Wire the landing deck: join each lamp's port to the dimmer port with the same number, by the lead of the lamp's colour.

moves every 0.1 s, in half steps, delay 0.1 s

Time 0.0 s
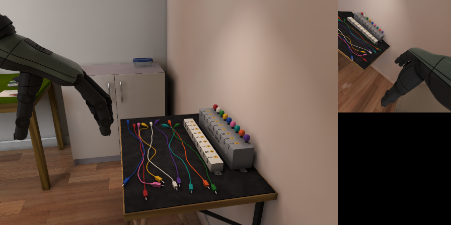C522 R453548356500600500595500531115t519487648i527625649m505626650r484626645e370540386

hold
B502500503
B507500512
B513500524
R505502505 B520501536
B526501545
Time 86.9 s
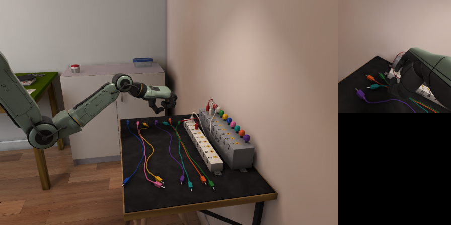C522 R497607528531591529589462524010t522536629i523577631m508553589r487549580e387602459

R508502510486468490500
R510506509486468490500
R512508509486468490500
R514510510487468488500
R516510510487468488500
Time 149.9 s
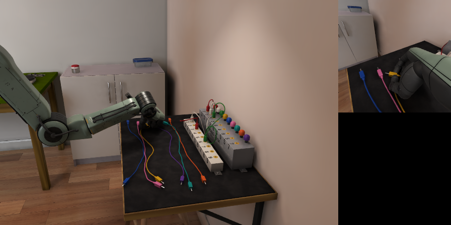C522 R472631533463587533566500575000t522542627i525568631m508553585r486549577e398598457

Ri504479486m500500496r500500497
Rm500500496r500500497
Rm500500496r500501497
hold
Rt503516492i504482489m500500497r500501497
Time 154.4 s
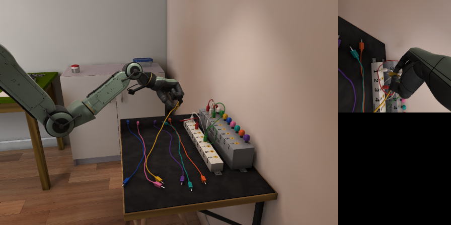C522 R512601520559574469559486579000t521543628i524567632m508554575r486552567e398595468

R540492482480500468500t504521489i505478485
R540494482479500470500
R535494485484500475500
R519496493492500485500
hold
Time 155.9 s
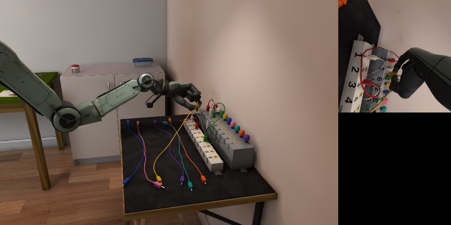C522 R533601516575549456556488582000t522543628i527567632m508554575r486552567e404591470

R500536500t502511495i500487492m500500499r500500499
R500536500t502510496i501488493
R500536500m500501500
R498534499m500500501r500500501
R494530500500498500500
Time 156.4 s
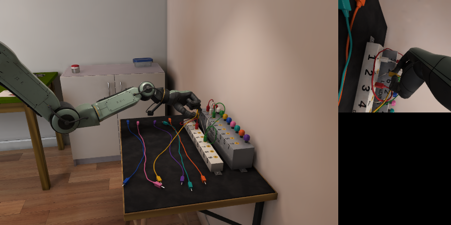C522 R534610516575549456556487582000t521543628i524567632m508554575r486552566e403592469

R487524501
R481510501
R481500503
R491500502
R504498499
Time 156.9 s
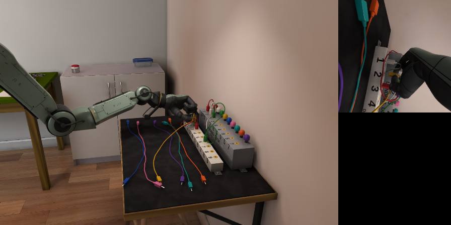C522 R530614517576549457555487583000t521543628i524567632m508554576r486552567e400594468

hold
hold
hold
hold
hold
hold
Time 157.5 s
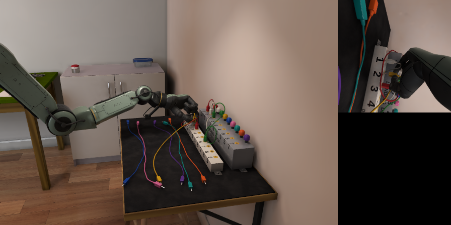C522 R531614516576549457555487582000t521543628i524567632m508554576r486552567e400594468

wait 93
R498500501
R498502501498500499500
R499504502
R499508502
R500508500
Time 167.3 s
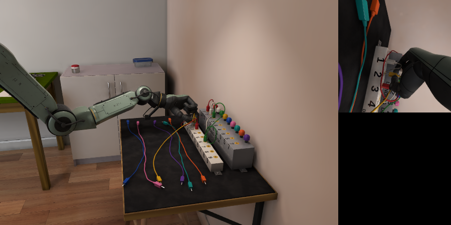C522 R530614517576548456555488583000t521543628i524567632m508554576r486552567e400594468

R500508500
R500506500
Rt502513494i503486491
Rt503515493i504484490
Rt503517491i504482488
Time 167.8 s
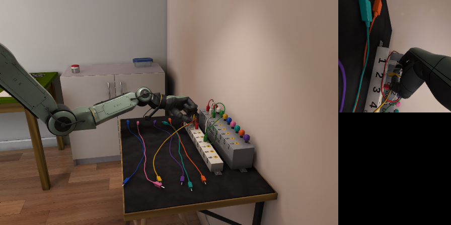C522 R530616517576548456555488583000t521543628i524567632m508554576r486552567e400594468

Rt504519490i505480487
Rt504521489i505479485
Rt503519490i504480487
Rt504520489i505478485
Ri505479486
Ri504478485
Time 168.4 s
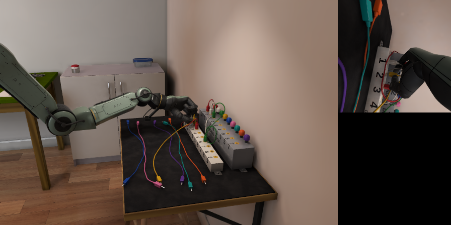C522 R530616517576548456555488583000t521543628i525567632m508554576r486552567e400594468

Rt503518491i504481487
Rt503514493i503484490m500501499r500501499
Rt502511495i502487492
hold
R498504499t502512495i501486492m500499500r500499500
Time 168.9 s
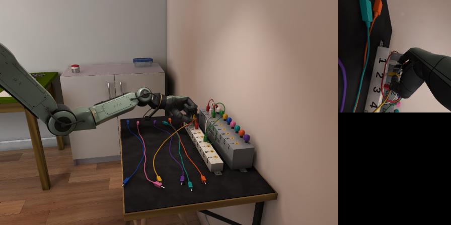C522 R530616517576548456555488583000t521543628i525568632m508555575r486553566e400594468

R498510499502500499500t503510496i503488493
R498518499504500499500t503512495i503486492m500499501
R500522500505500497500t503514493i503484490r500500501
R500528500505500495500t503516492i502482489
R498532499507500498500t504518491i502480487
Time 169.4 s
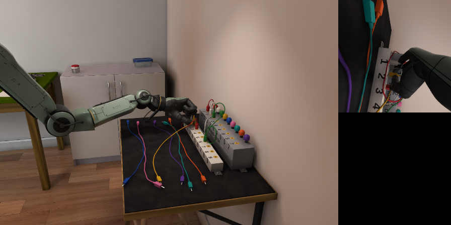C522 R530617517577548458555483582000t520543628i527568633m508554575r486552567e399594468

R496534501504500499500t505520489i502478485
R498534501501500498500t506521489i503477484
R498534501
hold
hold
